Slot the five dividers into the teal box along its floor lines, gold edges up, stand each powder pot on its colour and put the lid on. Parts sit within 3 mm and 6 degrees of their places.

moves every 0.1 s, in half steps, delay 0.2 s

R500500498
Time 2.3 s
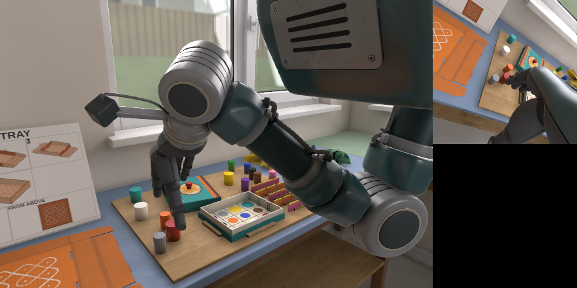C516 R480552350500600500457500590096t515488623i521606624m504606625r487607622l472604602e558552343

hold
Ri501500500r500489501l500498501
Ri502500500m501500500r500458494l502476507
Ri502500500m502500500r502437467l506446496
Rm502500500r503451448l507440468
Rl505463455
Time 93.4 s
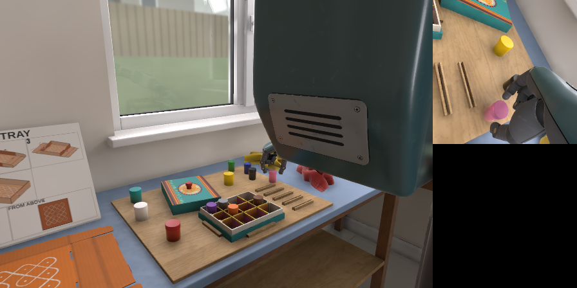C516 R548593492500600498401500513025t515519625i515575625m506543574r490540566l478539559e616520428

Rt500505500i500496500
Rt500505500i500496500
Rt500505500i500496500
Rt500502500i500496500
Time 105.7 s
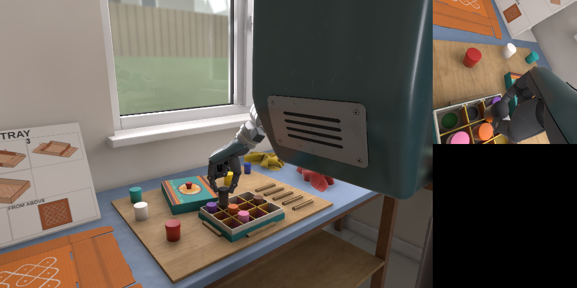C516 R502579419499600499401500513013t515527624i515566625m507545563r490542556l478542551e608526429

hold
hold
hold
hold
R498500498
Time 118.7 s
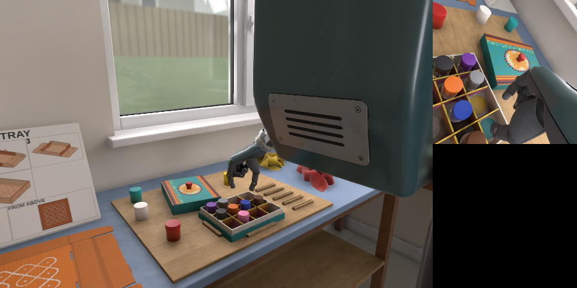C516 R516586446499600499405499531026t515519625i515575626m507544573r490540564l478540557e620517426

R492498634500542500500l501500501
R492498636502542500500
R492498636502542500500e435514527
R494498634500542498500l500499501
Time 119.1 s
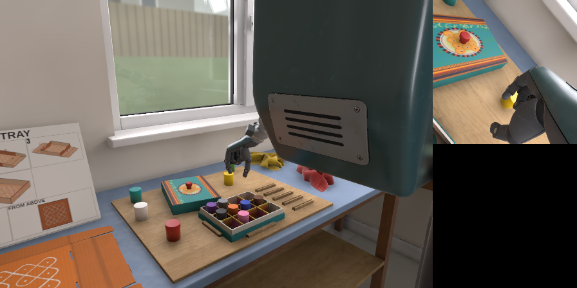C516 R514586471499600499416500554026t515519625i515575626m506544574r490540566l478540558e612521430

R494498634502542498500
R492500632502540500500
R494500616502536500500
R494500592502530498500
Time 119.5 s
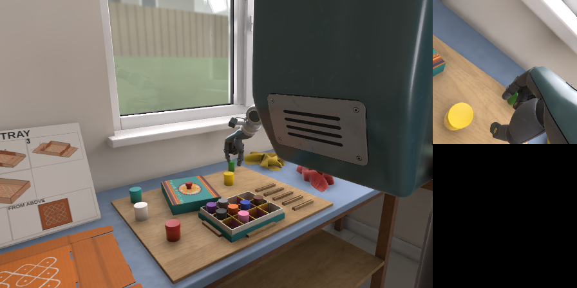C516 R512586504499600499439500579026t515519625i515575626m506544574r490540566l479539560e596524435

R496498554502518498500
R497498524502508498500
hold
hold
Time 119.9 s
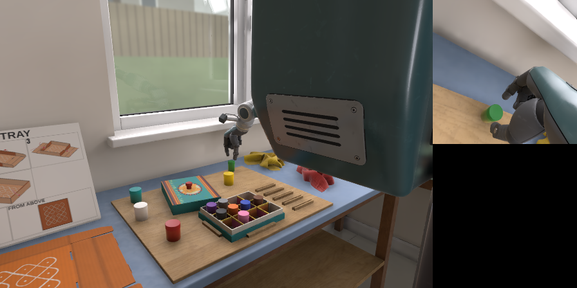C516 R510586521499600498454501589026t515519625i515575626m506544574r490540566l478539560e579524438

R500498498502500500500
hold
hold
R500502496
R502510496
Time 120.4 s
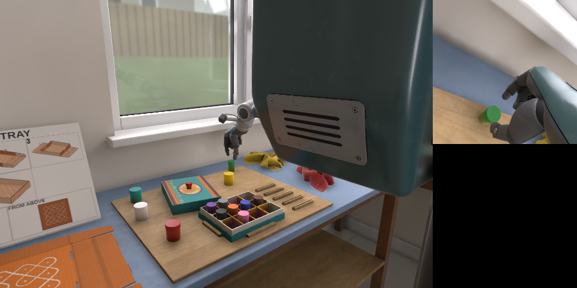C516 R510586521499600499454500589026t515519625i515575626m506544574r490540566l478539560e577524439

R502522496502500498500
R500530496
R498526496
R498514496500500500500
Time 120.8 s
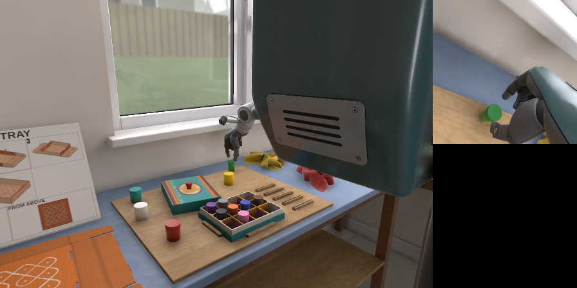C516 R510588521499600500454500589026t515519625i515575626m506544574r490540566l478539560e577525438

hold
R500498496
hold
hold
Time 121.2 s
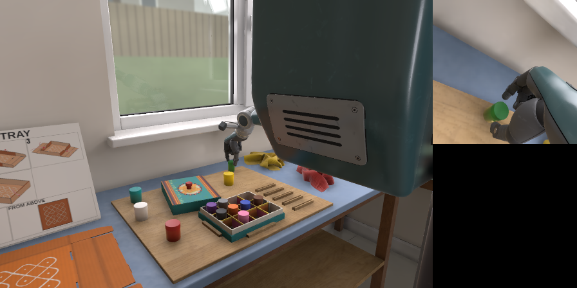C516 R510593521500600500454500589026t515519625i515575626m506544574r490540566l478539560e575526437

R500498498
Rt501504500i500496500
Rt501506500i500493500
hold
Rt500505500i500493500
Rt500504500i500493500
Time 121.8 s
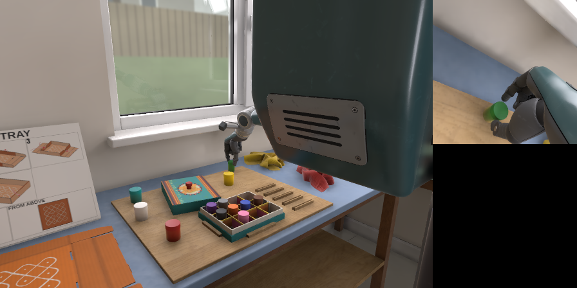C516 R510593521500600500454500589019t515523625i515570626m506544574r490540566l478539560e575526438

Rt499505500i500493500
R500498496t500503499i500496499
Rt500507498i501492497m500500498r500500498l500501498
R500496496t501509497i501490496m500500497r500500497l501500497
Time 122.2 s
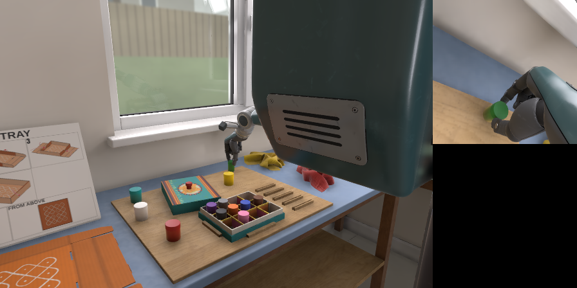C516 R510593521500600500454500589014t515525625i515566627m506544574r490540566l478539560e575526438

R500486496m500500497r500500497l501501497
R499472492t501511498i501491498m500500497r500500497l501501497
R499444474500494500500t501510498m500500497r500500497
R496422447500488500500m500500497r500500497l500500498e564474505
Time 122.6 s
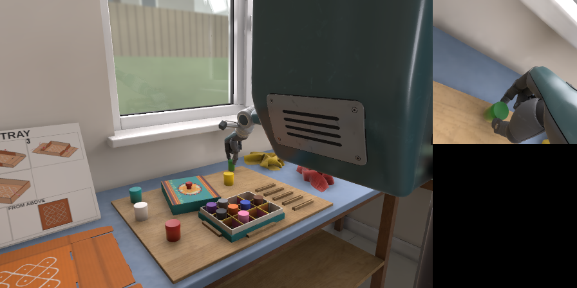C516 R510591521500600500454500589014t515525624i515564625m507544571r490540563l479539557e575526438

R495426411500478500500m500500497r500500497l500500498
R493448381500470500500
R492474362498468500500m500500497r500501497l500501498
R493490358498466500500
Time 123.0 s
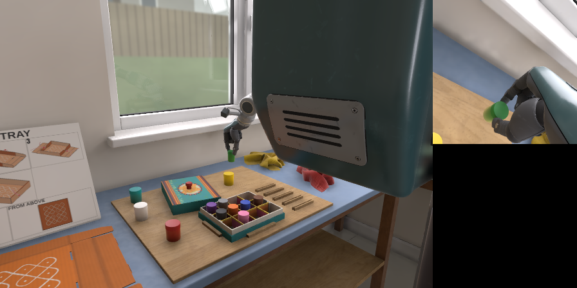C516 R510578508500600501445499583014t515526624i515565626m507544567r490540559l479540554e588522438

R491500358498466500500m500500497l500501498
R491502356498466500500
R491500356498466500500m500501498r500501499l500501499e544488483
R491500356498464500500e538486486
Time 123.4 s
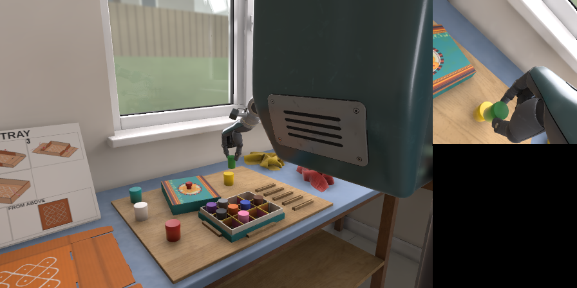C516 R509576480499600501427499568014t515526624i515565626m507544564r490541557l478541551e604521434

R491502356498464500500
R491502356498464498500
R491500358498466498500
R491502358498466500500
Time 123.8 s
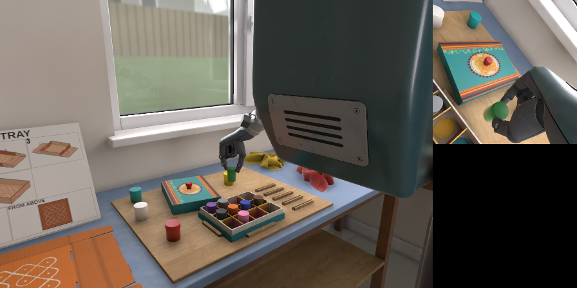C516 R509576454500600500414499551014t515526624i515565626m507545563r490542556l478542551e612519430

R493506358498466500500
R492510366500468500500
R493520391500474500500
R496528421498482500500
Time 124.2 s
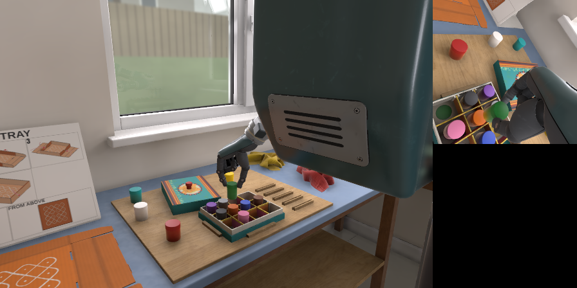C516 R508576422500600500403500525014t515526624i515565626m507545563r490542556l478542551e614521429

R499522456498490500500
R498510482
R499502494500498500500
hold
